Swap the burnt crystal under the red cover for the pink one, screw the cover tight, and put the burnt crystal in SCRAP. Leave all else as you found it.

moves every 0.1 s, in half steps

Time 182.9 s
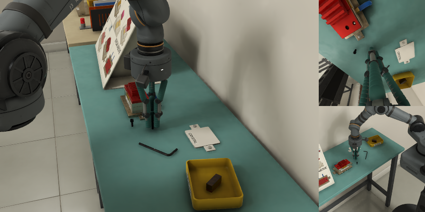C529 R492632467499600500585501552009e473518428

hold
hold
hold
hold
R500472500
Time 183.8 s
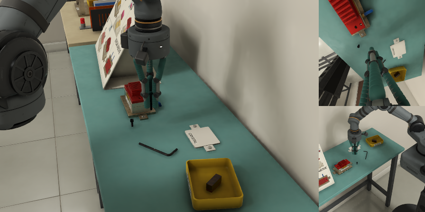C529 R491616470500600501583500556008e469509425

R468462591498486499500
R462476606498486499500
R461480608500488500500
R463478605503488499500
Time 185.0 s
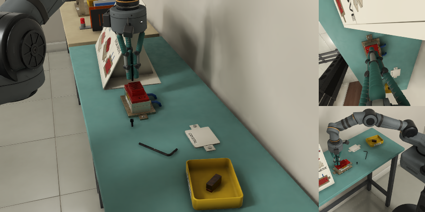C529 R476616510500600500569500572008e459525456

hold
hold
hold
hold
R501510498
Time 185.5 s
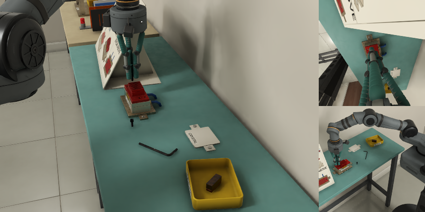C529 R476617510500600501569500573008e459525456

R504520497
R504522497
R501518498
hold
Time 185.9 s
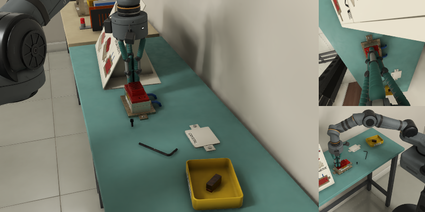C529 R477621510500600500569500573008e459527457

hold
hold
R500508500e503512504
R500514500e503516499
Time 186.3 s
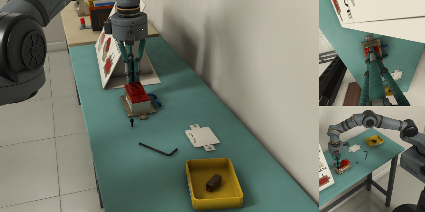C529 R476622510500600500569500573008e459528457

R500510500
hold
hold
R500500500500500500510
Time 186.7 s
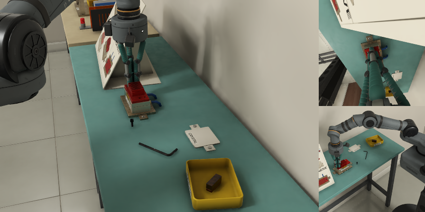C529 R476623510500600500569500573008e460529456

R500500500500500500508
hold
hold
hold
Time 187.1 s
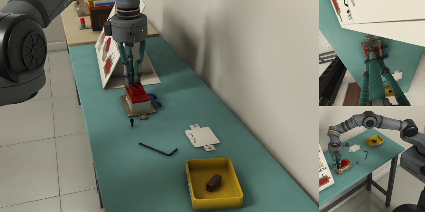C529 R476623510500600501569500573016e459529456

R501500503
hold
hold
hold
R500472500
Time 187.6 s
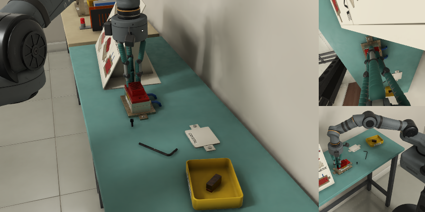C529 R476623510500600500569500573016e459529457

R501446498500504500500
R500446487500518500500
R501464471498536499511
R505484446498562499500
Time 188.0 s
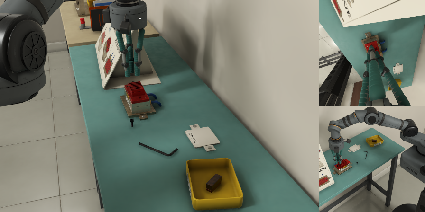C529 R477612507501600500578499562017e459522453

R506498425499584502500
R507502414499594502500
R505500413500598500500
R505502415500598500500
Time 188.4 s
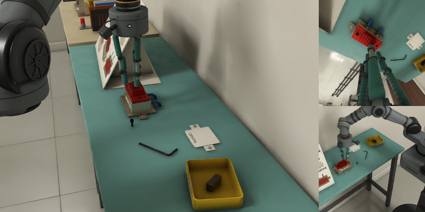C529 R478612490501600501600499499027e461513439

R505504415499596502500
R506514425497596501500e507488445
R505526437497596501500
R503540459497588501500
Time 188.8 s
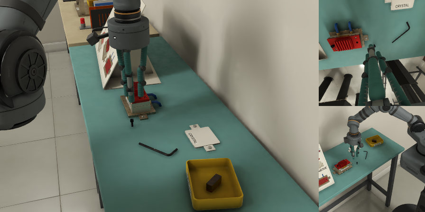C529 R479615473500600500574500432027e463509427

R502550479500576500500
R500548491500548500500
R500536496500522500500
R500518500
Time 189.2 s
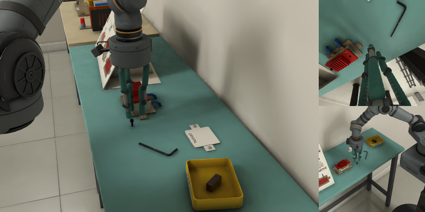C529 R480625470500600500543500409027e464513427

hold
hold
hold
hold
R495514502
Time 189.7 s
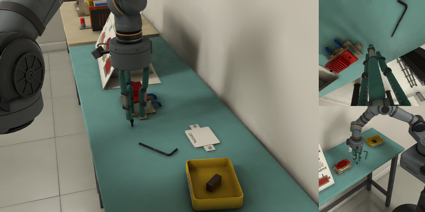C529 R480626470500600500542500409027e464514427

R487526503
R490528502
R497524501
R502514501
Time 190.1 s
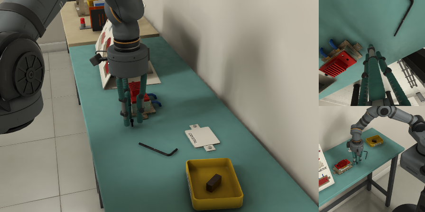C529 R478631471500600500542500409027e464517430

hold
R500500500
R498500499500500500473
hold
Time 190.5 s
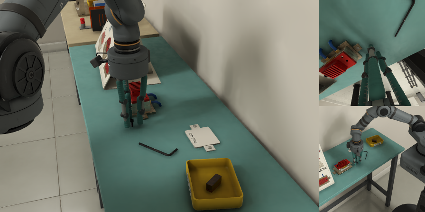C529 R478632471500600500542500409027e464518430

hold
hold
hold
hold
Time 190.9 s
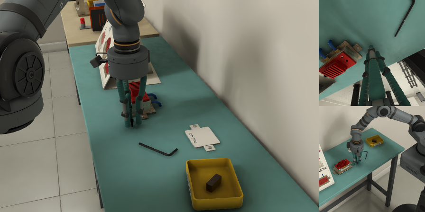C529 R478632471500600500542500409017e464518430

hold
hold
hold
hold
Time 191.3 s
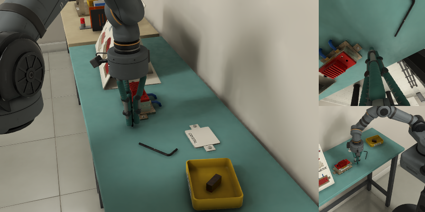C529 R478632471500600500542500409008e464518430

hold
hold
R502470501500508500500
R502438501500524500500
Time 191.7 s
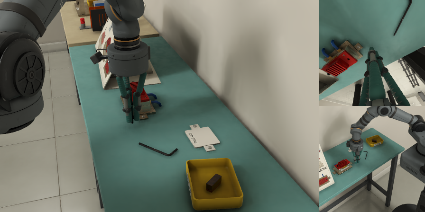C529 R478628471500600501538500407008e464516429

R501418507497556501500
R504414522497584501500
R513432554498598499500
R518460576498600499500
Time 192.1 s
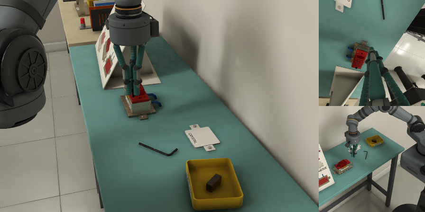C529 R480611478500600500476500403008e463509428

R517492578498594499500
R513516563499582497500
R510528534502554496500
R504532511503524499500
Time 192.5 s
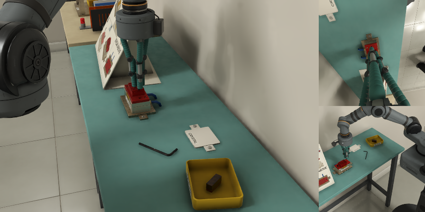C529 R482615489500600499432499427008e464515439

R500522500
hold
hold
hold
hold
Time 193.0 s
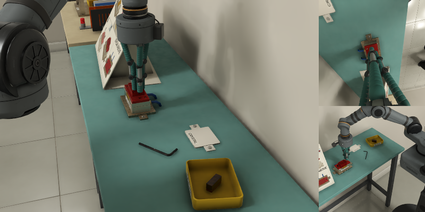C529 R482617489500600500431500428008e464517439

R501510498
R501518498
R501520498
R502516501
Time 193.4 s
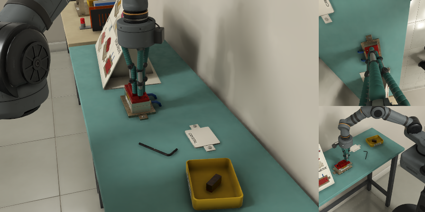C529 R482620489500600500431500428008e465518440

hold
R500502500
hold
hold
R500508500e500508496
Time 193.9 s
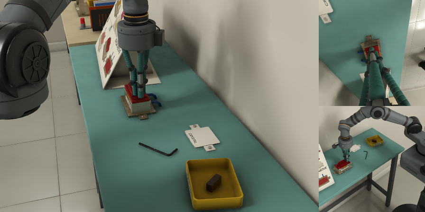C529 R483621489500600500431500428008e465519440

R500514500e502512501
R500510500e501510498
Re501504498
hold
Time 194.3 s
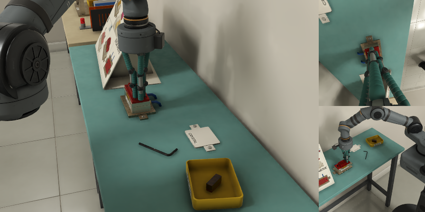C529 R483623489500600500431500428008e465521440

hold
R500500500500500500510
R500500500500500500508
hold
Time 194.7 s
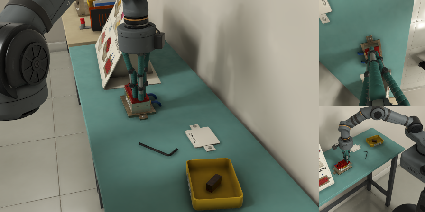C529 R483623489500600500431500428013e465521440

R500500500
hold
R501500498
R501498498
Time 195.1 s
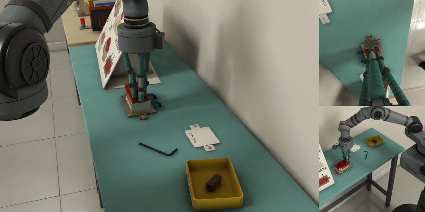C529 R483622489500600500431500428016e465521440

R499498497
hold
R500500500
hold
R500496500
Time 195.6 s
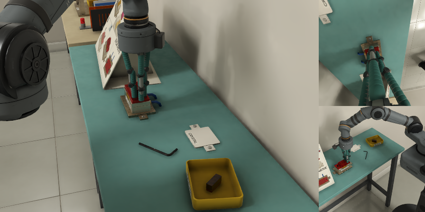C529 R483622489500600500431500428016e465521439

R500472500
R501448498500498500500
R506448487500482500500
R513464469498460499511
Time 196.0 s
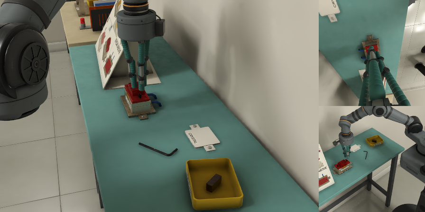C529 R484613487500600500439500421016e465515437

R530494435500432500500
R546518404499408502500
R551528389499398502500
R551530389502396501500
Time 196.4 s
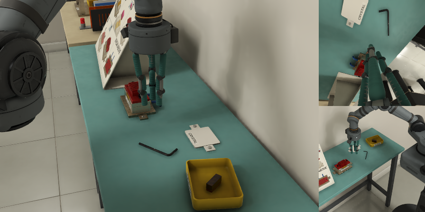C529 R493616466500600500503500400027e469510424

R548532390499396502500
R547530392499396502500
R544526403499406502500
R538524416500422500500
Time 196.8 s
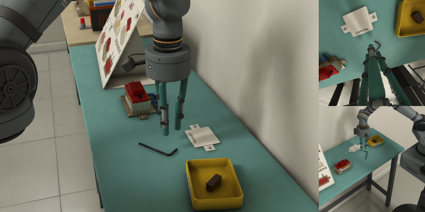C529 R504623444500600500569500428027e476509410

R525526445500450500500
R511528474500476500500
R504518493498490499500
R500506500
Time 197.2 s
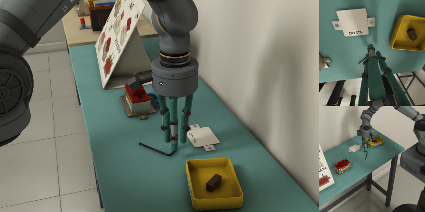C529 R506627438500600500581500442027e480511406

hold
hold
R500500500
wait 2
R498520499499500502500e504518502
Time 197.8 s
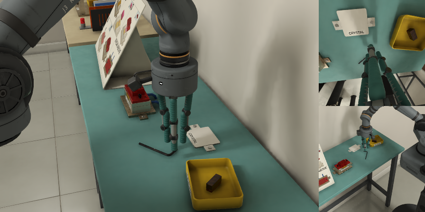C529 R506627438501600500581500441027e480511406

R498538499
R499536502
R499524502
R498512499
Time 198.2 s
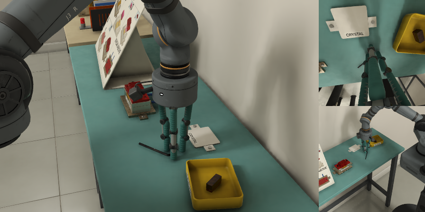C529 R506634438500600500581500441027e481516408

hold
hold
R500504500499502502473
hold
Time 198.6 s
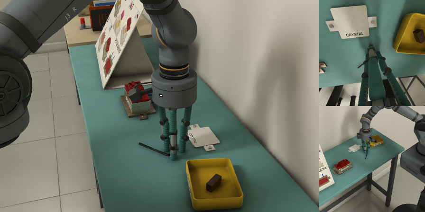C529 R506634438500600500581500441026e481516408

hold
hold
hold
hold
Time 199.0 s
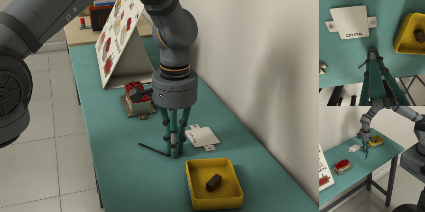C529 R506635438500600500580500441011e481517408

hold
hold
hold
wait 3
R500470500
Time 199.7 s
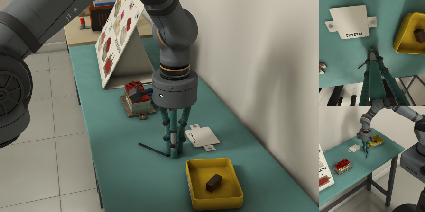C529 R506635438500600500580500441011e481517408

R501442498497498496500
R502434496481496475500
R504442497462494450500
R509448504451492433500
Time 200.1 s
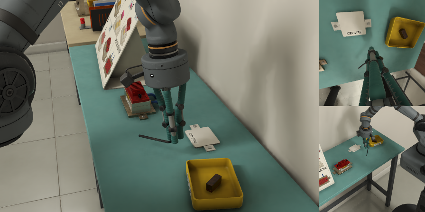C529 R506622437517598487580479444011e472508411

R513450509447492422500e408536604
R515452510446492415500e408568617
R515450514445490410500e413604633
R510458521446488410500e421634635
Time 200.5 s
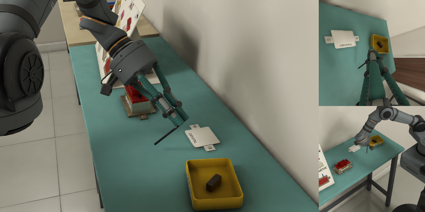C529 R509612438568560457551420469010e453521435

R505476521451488415500
R503500513465490436500
R500522504485494468500
R499526497
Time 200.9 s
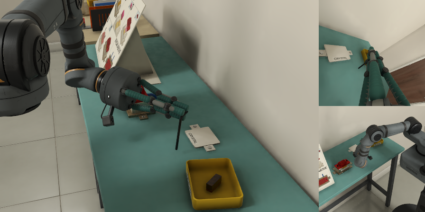C529 R509611442587512452510401494010e444548454

R499514497500500500500
hold
hold
hold
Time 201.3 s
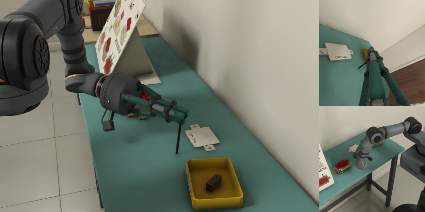C529 R509613441587512452510401494010e444550454

R500504500
R500506500
hold
R500502500
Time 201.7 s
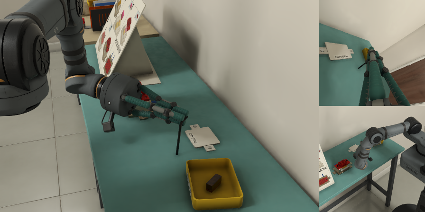C529 R509614441587512452510401494010e444551454

hold
hold
R499504502
R500506500
R500506500
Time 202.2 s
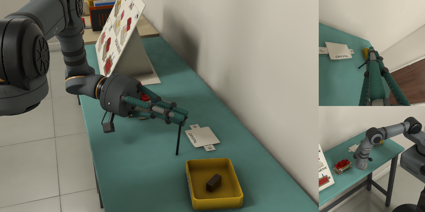C529 R509614441587511452510401494010e444551454

hold
hold
R499506502
R494506504501500503500
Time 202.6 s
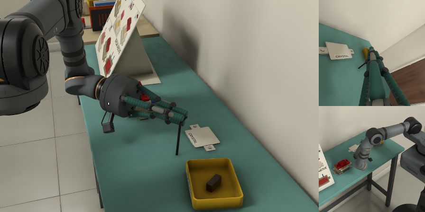C529 R509614442587511452509401494010e444552455

R485506508502500505500
R479506512506500510500
R473506513509500518500
R472508515512500524500
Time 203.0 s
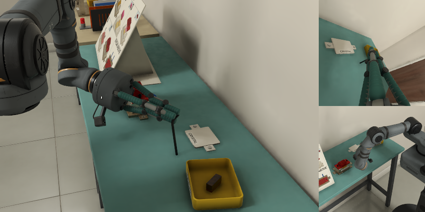C529 R503614445586521453518402490010e441547454

R470510516516502530500
R470514516521502535500
R470518516522502540500
R472522515525500544500
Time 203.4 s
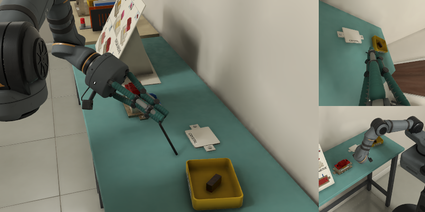C529 R496617448576550458543413476010e441533448

R478518513524500541500
R482512509520500537500
R490506506513500524500
R497500501507498513500
